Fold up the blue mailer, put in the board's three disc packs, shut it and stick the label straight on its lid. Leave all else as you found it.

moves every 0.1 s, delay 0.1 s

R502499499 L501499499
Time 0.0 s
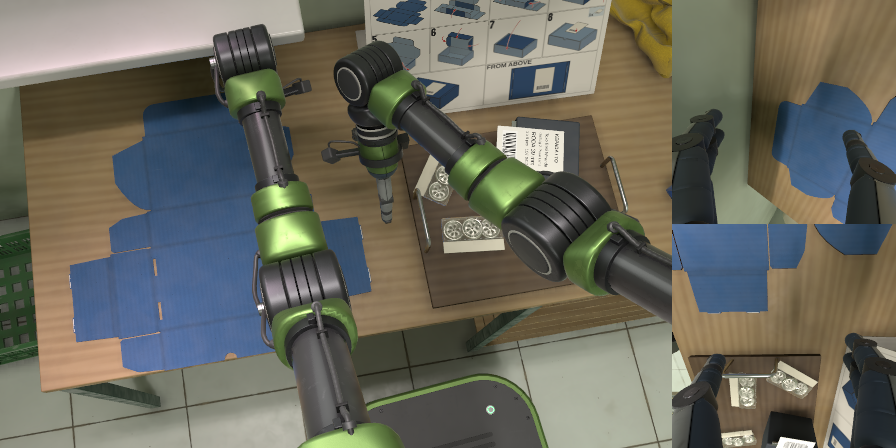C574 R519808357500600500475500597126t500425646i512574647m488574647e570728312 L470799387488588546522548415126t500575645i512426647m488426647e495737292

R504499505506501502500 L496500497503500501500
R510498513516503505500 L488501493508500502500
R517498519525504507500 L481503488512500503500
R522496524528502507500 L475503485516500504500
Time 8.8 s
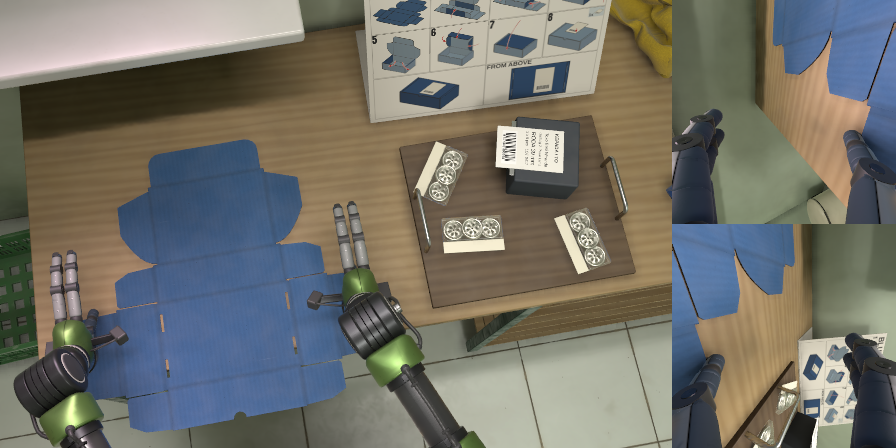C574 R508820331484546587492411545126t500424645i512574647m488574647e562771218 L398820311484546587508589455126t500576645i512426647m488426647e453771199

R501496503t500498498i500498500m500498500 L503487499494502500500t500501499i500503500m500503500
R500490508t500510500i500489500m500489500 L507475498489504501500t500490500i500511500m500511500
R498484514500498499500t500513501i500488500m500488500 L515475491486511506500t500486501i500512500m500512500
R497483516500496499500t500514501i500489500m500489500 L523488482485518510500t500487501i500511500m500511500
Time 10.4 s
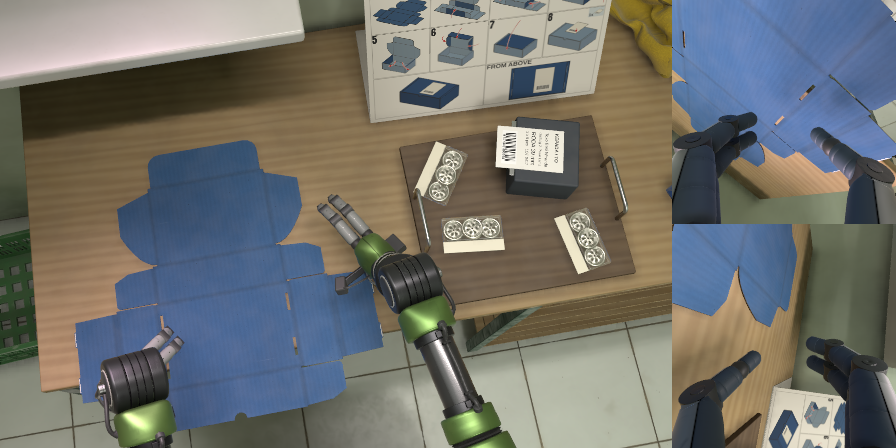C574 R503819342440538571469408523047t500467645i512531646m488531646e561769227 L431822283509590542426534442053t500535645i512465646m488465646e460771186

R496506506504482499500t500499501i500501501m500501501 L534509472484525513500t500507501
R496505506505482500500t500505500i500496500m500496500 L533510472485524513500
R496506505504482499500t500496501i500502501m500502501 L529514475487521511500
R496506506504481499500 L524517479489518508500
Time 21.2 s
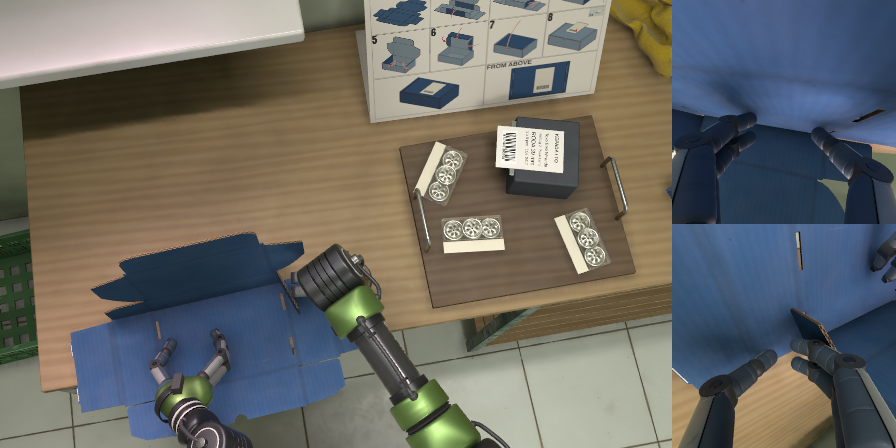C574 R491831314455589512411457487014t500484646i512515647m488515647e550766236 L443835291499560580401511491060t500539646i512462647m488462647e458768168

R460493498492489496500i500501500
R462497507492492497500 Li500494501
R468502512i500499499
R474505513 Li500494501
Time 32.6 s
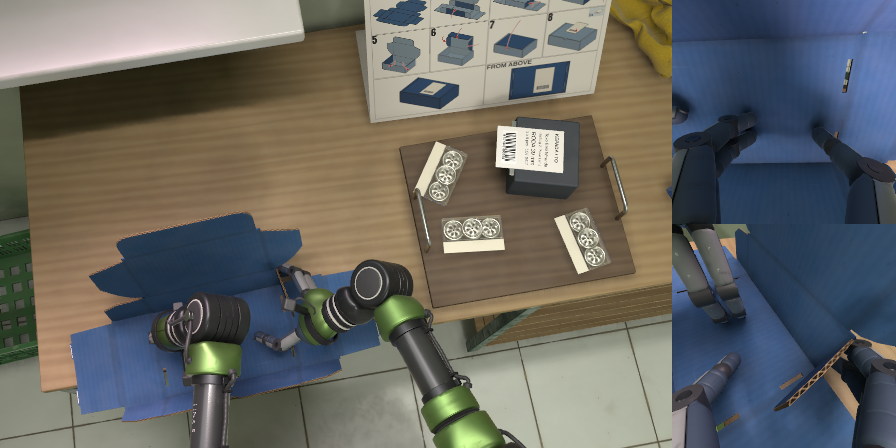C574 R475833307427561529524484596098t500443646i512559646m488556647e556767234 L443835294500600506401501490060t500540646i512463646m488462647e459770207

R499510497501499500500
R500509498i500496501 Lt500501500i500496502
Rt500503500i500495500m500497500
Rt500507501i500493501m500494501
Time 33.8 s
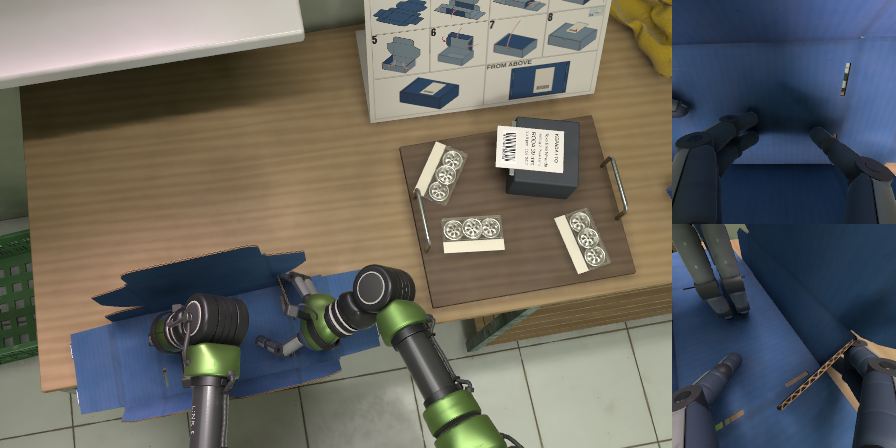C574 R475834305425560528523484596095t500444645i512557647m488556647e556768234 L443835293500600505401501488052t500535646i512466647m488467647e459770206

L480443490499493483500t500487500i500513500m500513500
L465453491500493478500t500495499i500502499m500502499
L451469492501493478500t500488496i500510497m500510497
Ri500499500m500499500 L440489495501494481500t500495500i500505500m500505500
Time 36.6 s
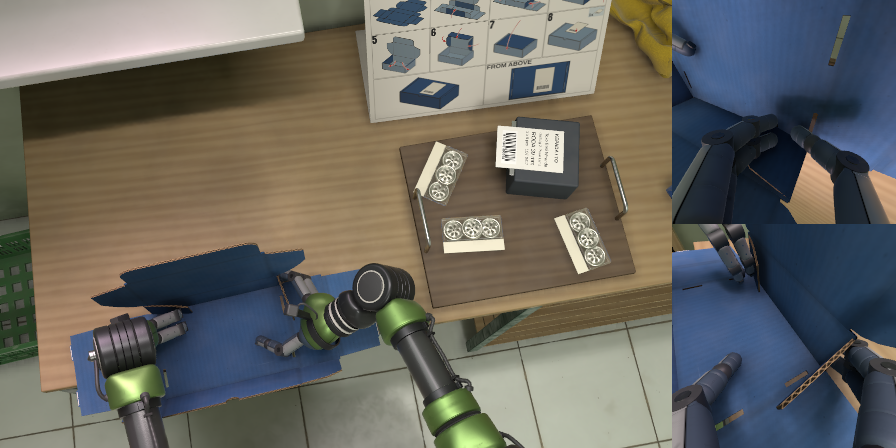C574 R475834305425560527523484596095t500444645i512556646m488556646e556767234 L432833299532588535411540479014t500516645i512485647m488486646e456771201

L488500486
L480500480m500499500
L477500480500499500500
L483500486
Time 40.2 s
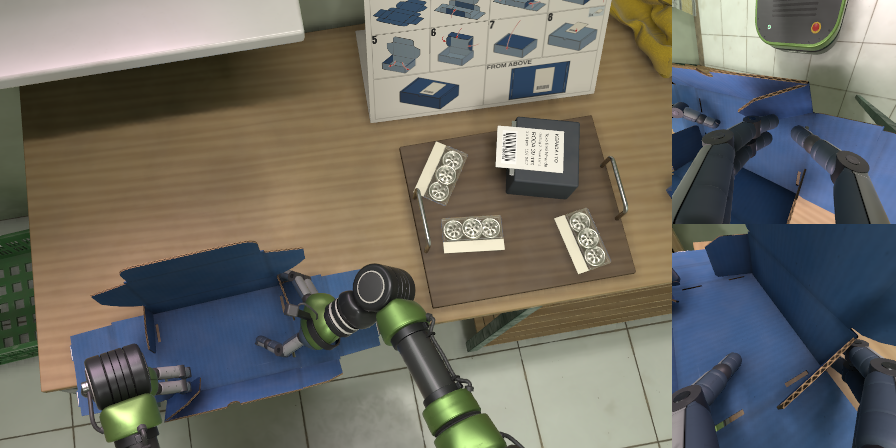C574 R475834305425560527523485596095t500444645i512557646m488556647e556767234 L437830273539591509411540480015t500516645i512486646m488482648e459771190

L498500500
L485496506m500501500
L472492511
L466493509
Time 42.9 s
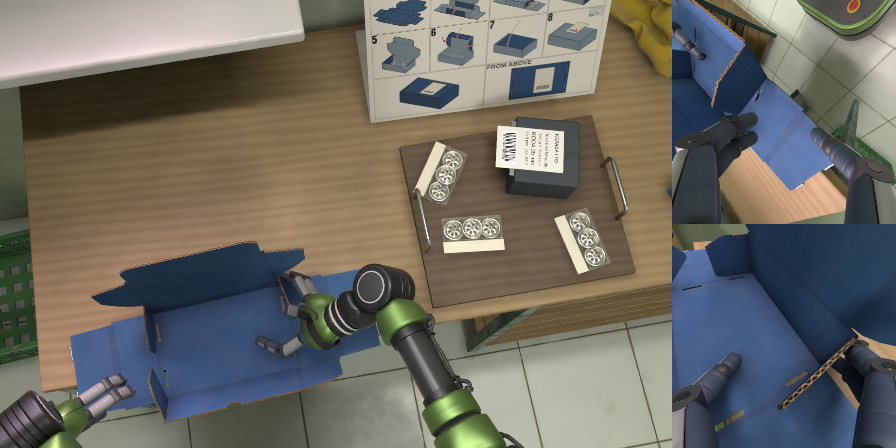C574 R475834305425560528523485596095t500444645i512557646m488556647e556767234 L411828266540582541440557444058t500538646i512463647m488463646e458771191

L489496486510462494500
L491496487511462495500
L491496488512463496500
L492498489512463496500
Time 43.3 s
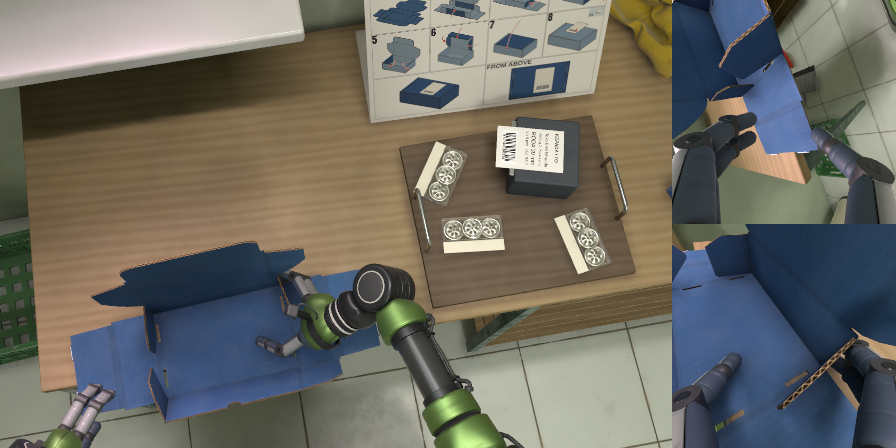C574 R475834305425560528523485596095t500444645i512557646m488556647e556767234 L407826262521573565474568432059t500539646i512462647m488462647e466771185

L491502490512463497500
L490512493512467497500
L490523497511472498500
L490528504508481499500
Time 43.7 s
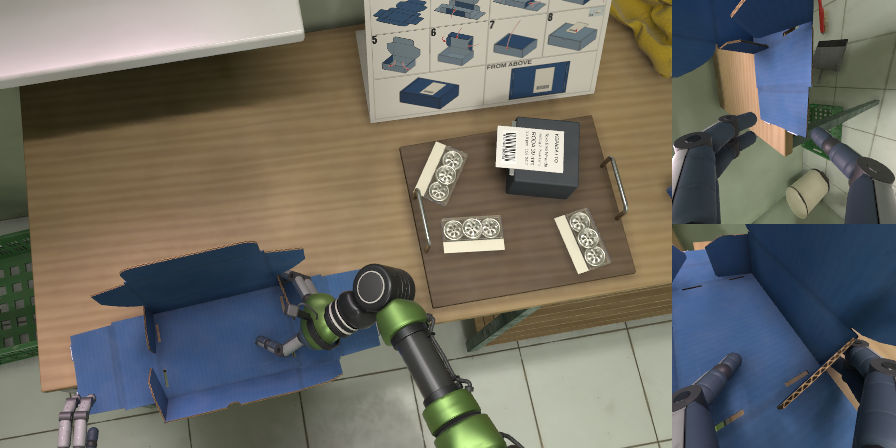C574 R475834305425560528523485596095t500444645i512557646m488556647e556767234 L403828259492562578505578438059t500539646i512462647m488462647e476769179

L491526511505489500500
L492516519502495501500
L493505523501498500500
L495492520501498499500
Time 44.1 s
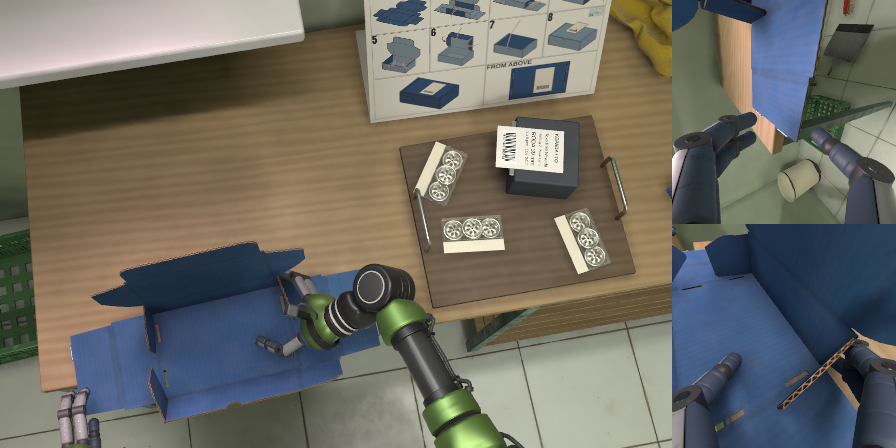C574 R475834305425560528523485596095t500444645i512557646m488556647e556767234 L400836264481558580513582444059t500539646i512462647m488462647e476769179

L496482513501498497500
L499471506501497493500
L500464503502495488500
L503459502503492481500
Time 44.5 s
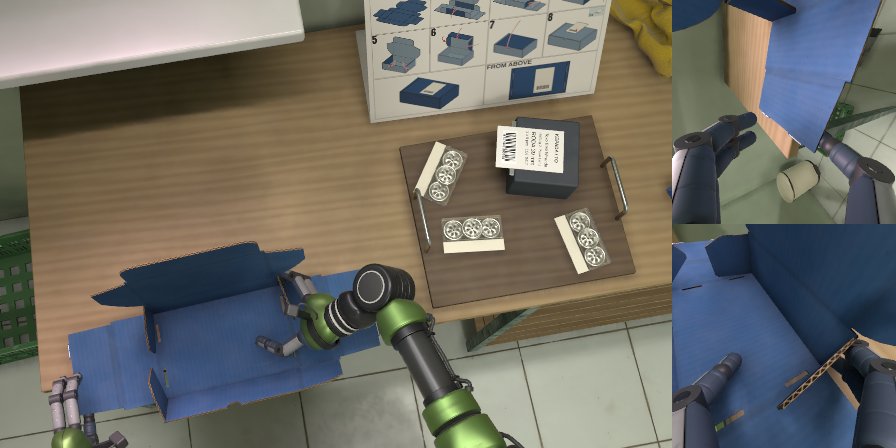C574 R475834305425560528523485596095t500444645i512557646m488556647e556767234 L398829268482558580519582445060t500539646i512462647m488462647e472770181

L504459502504491476500
L507464502505489470500
L510470502505488466500
L513477501505487463500t500498500
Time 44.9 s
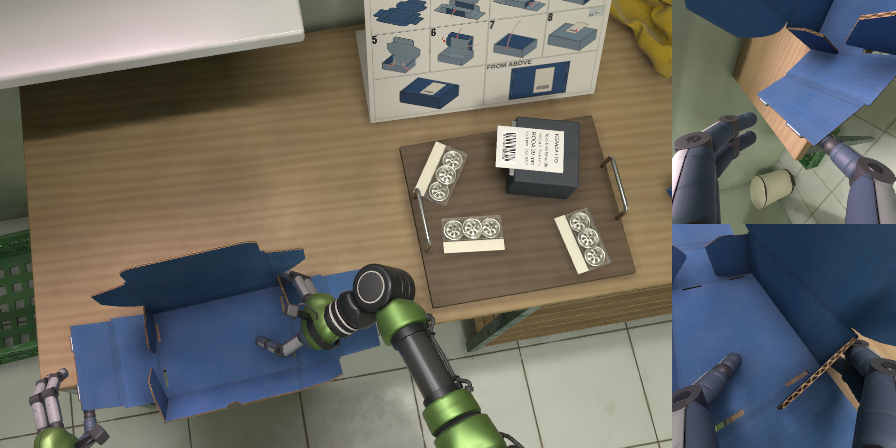C574 R475834305425560528523485596095t500444645i512557646m488556647e556767234 L400816269489558581549574454061t500540646i512462647m488462647e470770183

L513482501505487463500
L513489500503486462500
L512495499501485463500
L512501498499484463500
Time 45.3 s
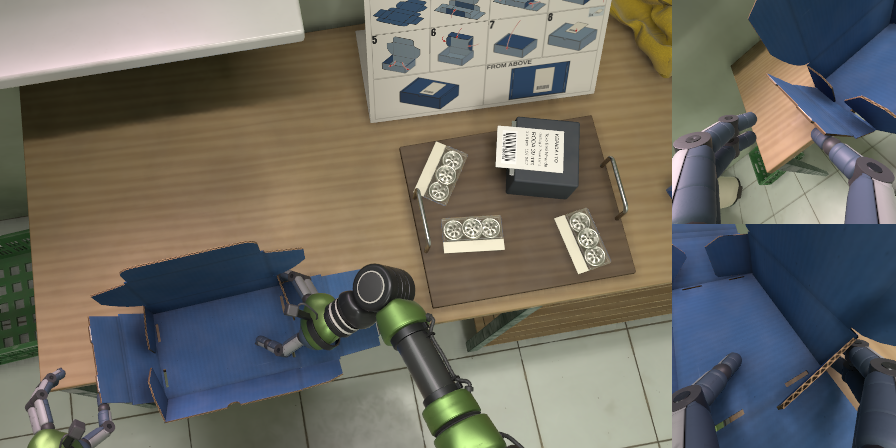C574 R475834305425560528523485596095t500444645i512557646m488556647e556767234 L405810270500556583583546469059t500539646i512462647m488462647e466771187

L512506498498483464500
L512508498497482464500
L512509498497483464500
L512510497495484464500t500501500
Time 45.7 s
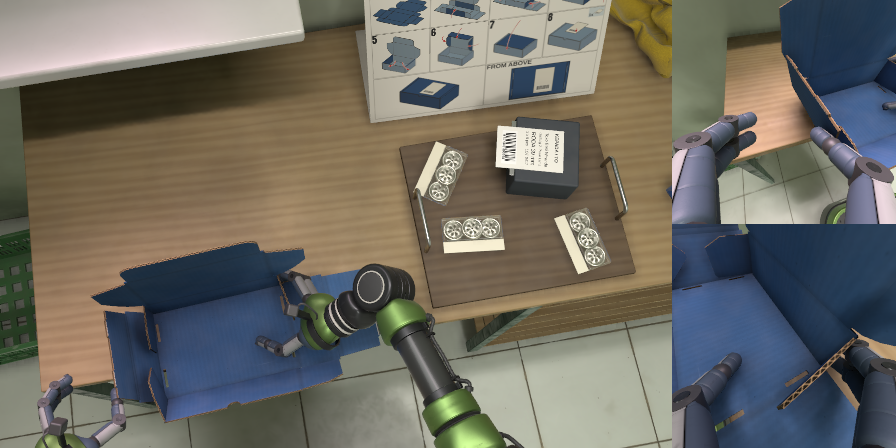C574 R475834305425560528523485596095t500444645i512557646m488556647e556767234 L409812269508556583599504488058t500538646i512462647m488462647e465771188

L511510497495486465500
L508507497496491476500
L504503498498496488500
Lt500502500
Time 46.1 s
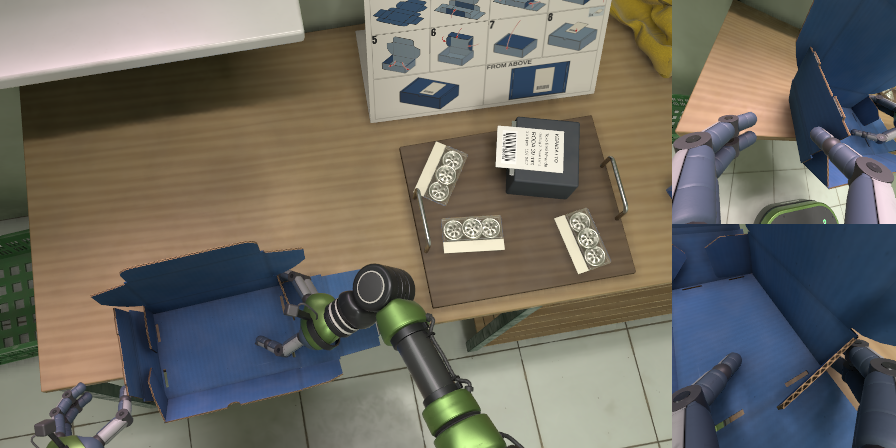C574 R475834305425560527523485596095t500444645i512557646m488556647e556767234 L413815268516555582595468503059t500538646i512462647m488462647e464771189

L501500500
L501500500500500500500
L502500499500499498500
L505504498497495488500
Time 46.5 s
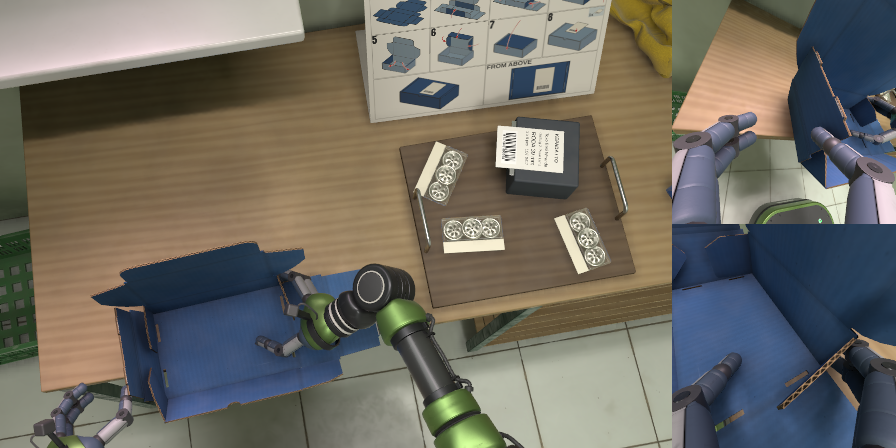C574 R475834305425560528523485596095t500444645i512557646m488556647e556767234 L413815268517556581594467504059t500539645i512462647m488462647e464771189

L510508496493490476500
L513512495491486468500
L514513495490485465500
L514512495490484466500
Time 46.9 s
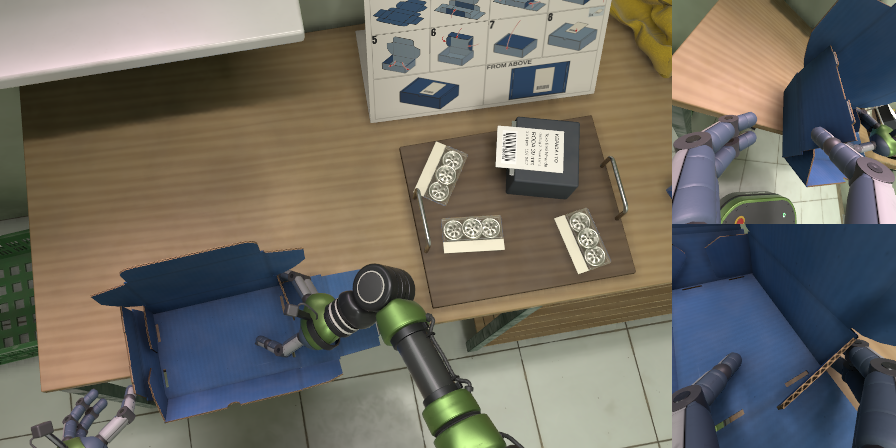C574 R475834305425560527523485596095t500444645i512557646m488556647e556767234 L416818267523556580580443518059t500539645i512462647m488462647e465771188

L514511495489483466500
L515510494488482467500
L515509494486481468500
L515508494485480469500
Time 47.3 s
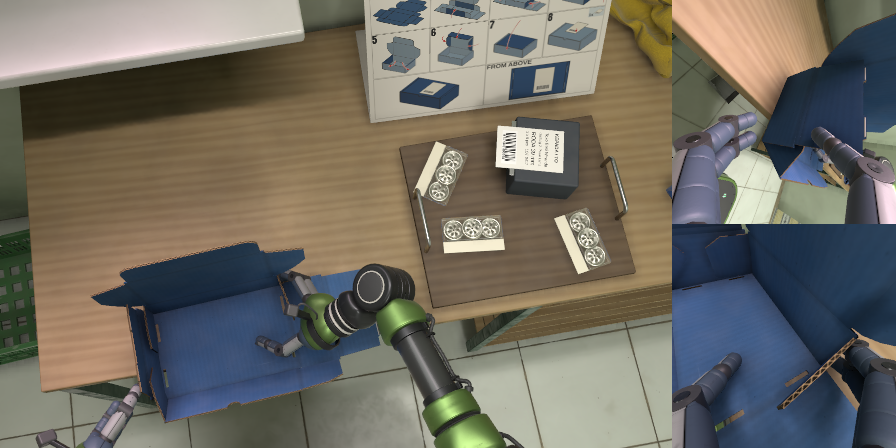C574 R475834305425560528523485596095t500444645i512557646m488556647e556767234 L421822265530555578545420540060t500539645i512462647m488462647e469770187

L515507495485480469500
L515506495485480469500
L514506495486480471500
L512503497488483475500
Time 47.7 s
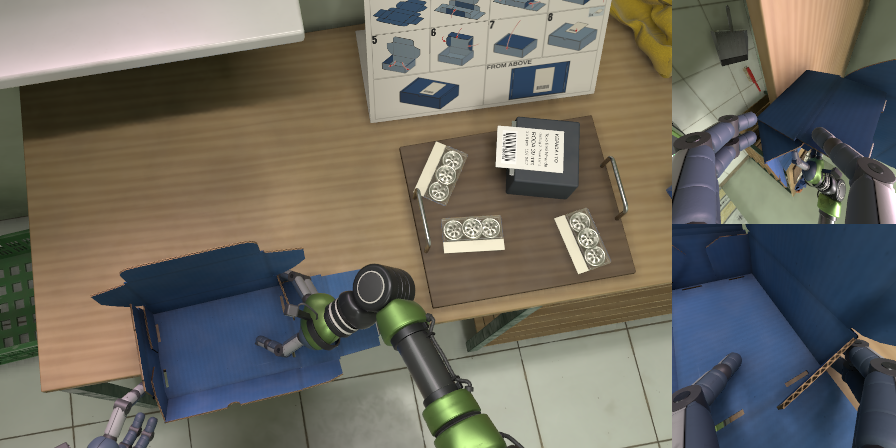C574 R475834305425560528523485596095t500444645i512557646m488556647e556767234 L426824264534557575501420560060t500540645i512462647m488462647e478769184

L510500500491487481500
L507495505496494491500
L504491509500499499500
L502489511503502504500
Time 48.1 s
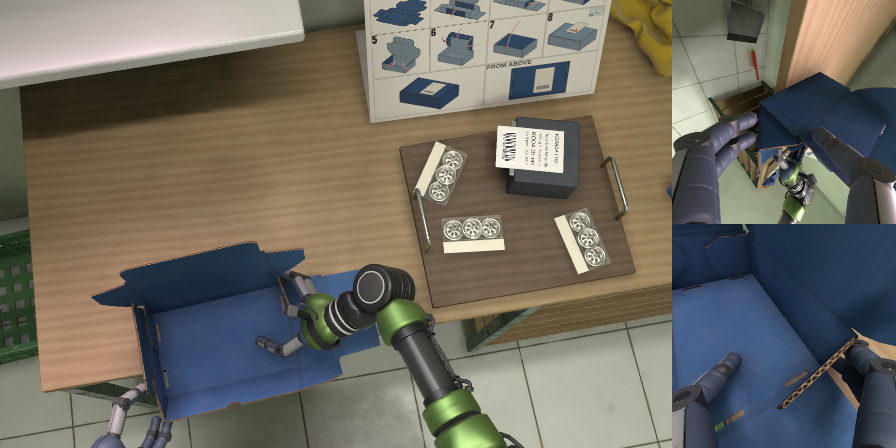C574 R475834305425560528523485596095t500444645i512557646m488556647e556767234 L429824264535557575476428566060t500540645i512462647m488462647e485767180

L501489512503503505500t500499500
L500490514501504505500
L499492515498505505500m500502500
L502495515492509509500m500503500
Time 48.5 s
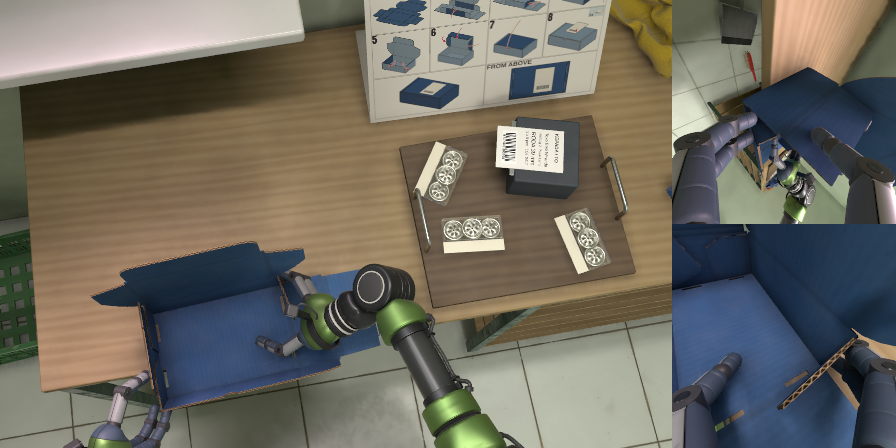C574 R475834305425560528523485596095t500444645i512557646m488556647e556767234 L430820268535557574482426565061t500539645i512462647m488459647e483767178

L505498514485513514500m500504500
L507501513477515516500m500505500
L507503512471514516500
L506505510467512514500m500506500
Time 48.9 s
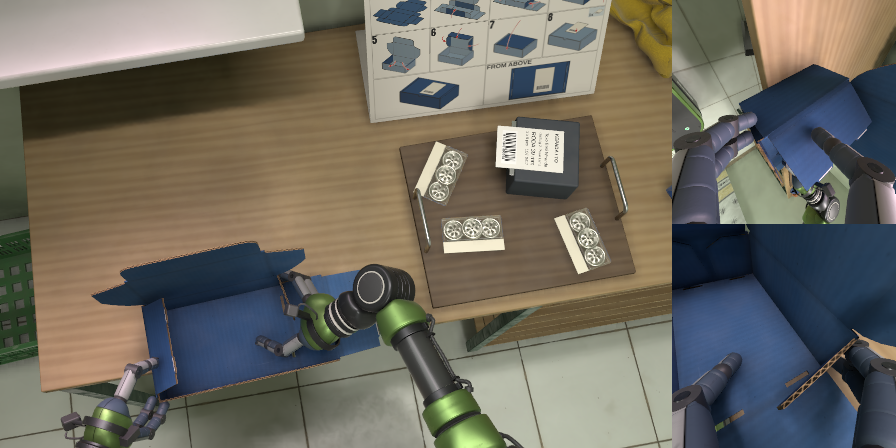C574 R475834305425560528523485596095t500444645i512557646m488556647e556767234 L431820273535575556503439579061t500539645i512462647m488460647e478768177

L504506508467510515500
L501503503474511521500m500505499
L499499498483514528500
L498496495491518532500m500504499
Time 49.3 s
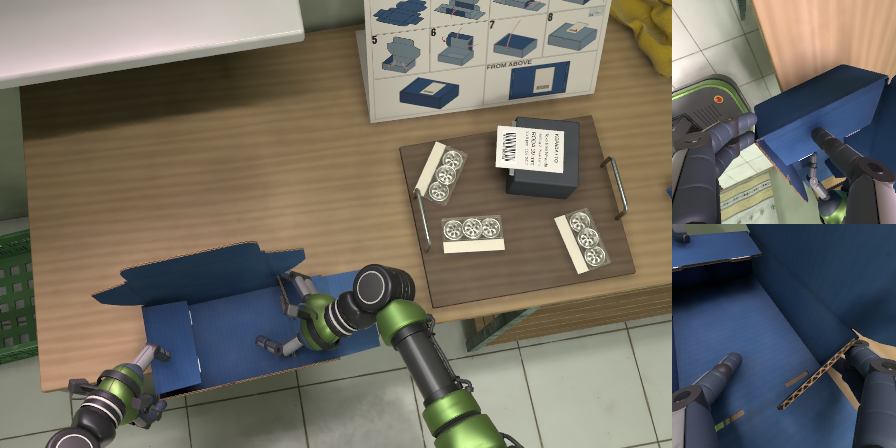C574 R475834305425560528523485596095t500444645i512557646m488556647e556767234 L432822274522595522524473593060t500540645i512462647m488463647e469770178

L498496494495521533500m500502500
L496498498502525528500m500498500
L494500504508529522500t500497500
L491502510513532517500m500497500
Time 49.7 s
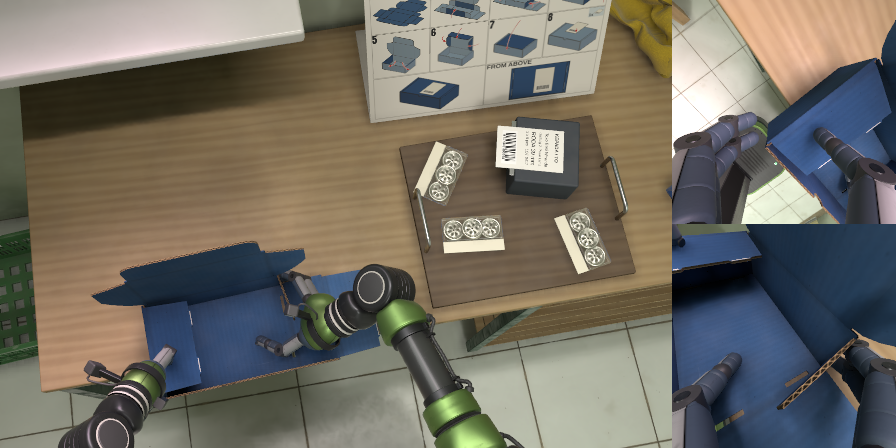C574 R475834305425560528523485596095t500444645i512557646m488556647e556767234 L430820274490598518554490584061t500541645i512462647m488464646e468769174

L490503512515534515500t500497500
L490503513516534514500t500497500
L490503513515532513500
L493502510511523509500
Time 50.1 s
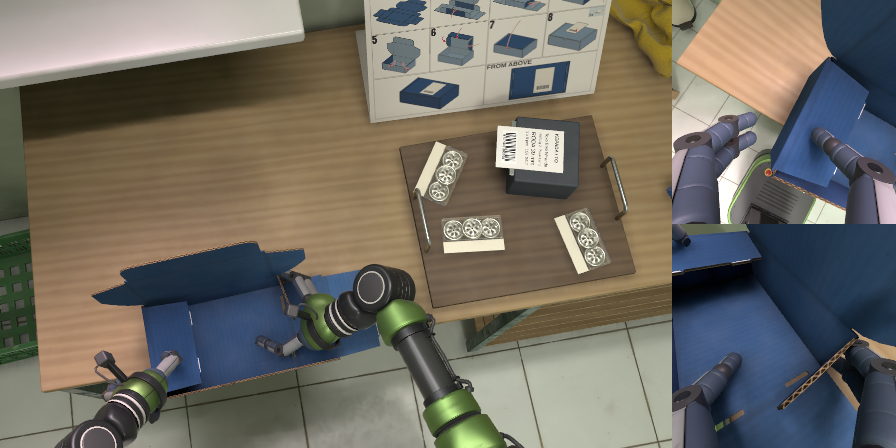C574 R475834305425560528523485596095t500444645i512557646m488556647e556767234 L427820278484590540584491554059t500539645i512462647m488462646e469769175

hold
Lt500499500
hold
L499502499
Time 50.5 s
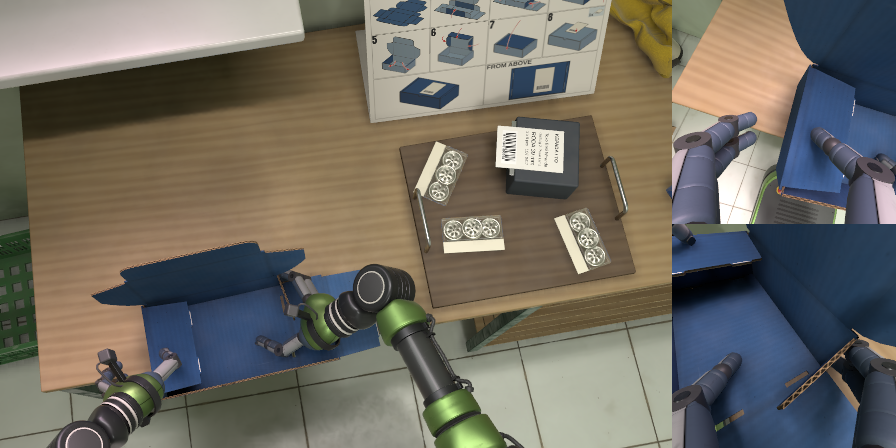C574 R475834305425560528523485596095t500444645i512557646m488556647e556767234 L426820281486586549592492539059t500538645i512462647m488462646e469770178

L500502500500500501500t500495500i500504500m500504500
L501502506504503502500i500505500m500505500
L503503514509506504500i500505500
L504503519513509504500t500495500i500505500m500505500
L504504521514509505500t500497500i500502500m500502500
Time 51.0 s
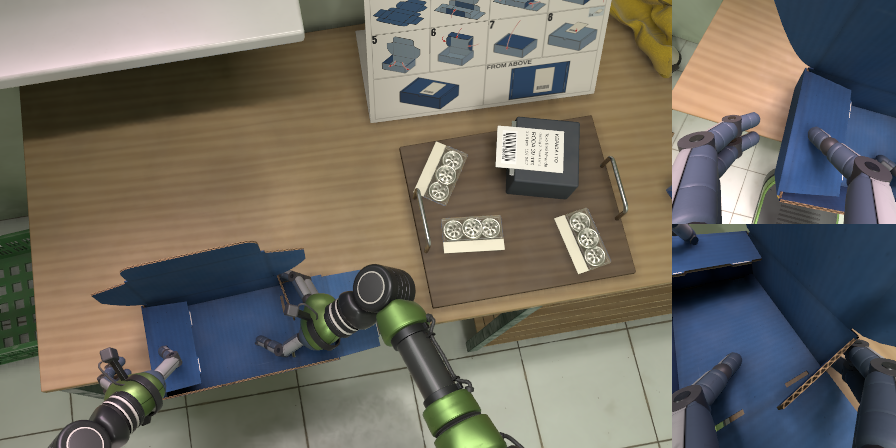C574 R475834305425560528523485596095t500444645i512557646m488556647e556767234 L426820283486584553593493536051t500534645i512466647m488466646e469770178

L503506519514508504500t500490498i500508498m500508499
L501509517512505504500t500482495i500514496m500514497
L499512514511504503500t500483495i500514497m500514497
L497514512510502503500t500507503i500495502m500495502
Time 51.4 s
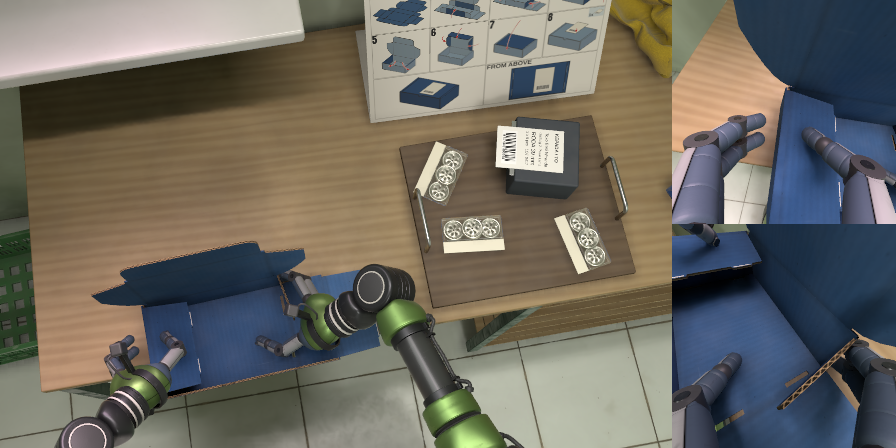C574 R475834305425560528523485596095t500444645i512557646m488556647e556767234 L427821290488573567596492526033t500525643i512475645m488475645e467770179

L496516511508501502500t500513505
L496517510507501502500t500515504m500491502
L495517508505500502500t500509501
L494516505504500502500
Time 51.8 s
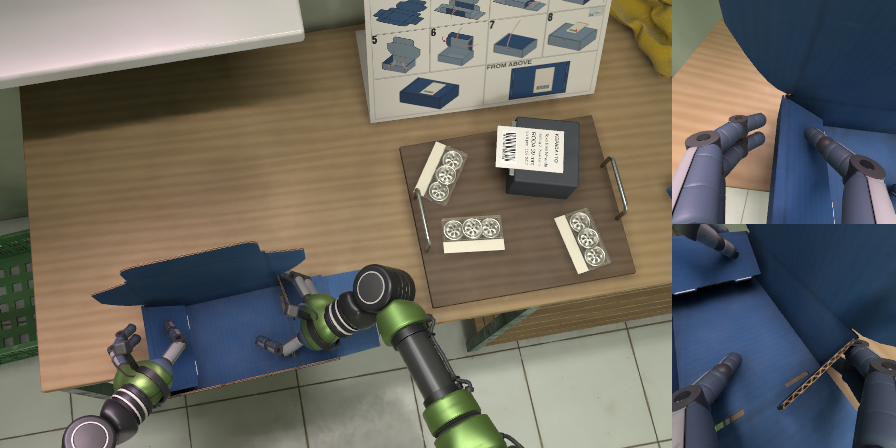C574 R475834305425560528523485596095t500444645i512557646m488556647e556767234 L427825294488565575597492522044t500533646i512472647m488471647e466770181

L493515502t500501501
L492512500502500501500t500497500
L493508500t500495500
L496505500501499500500t500494500
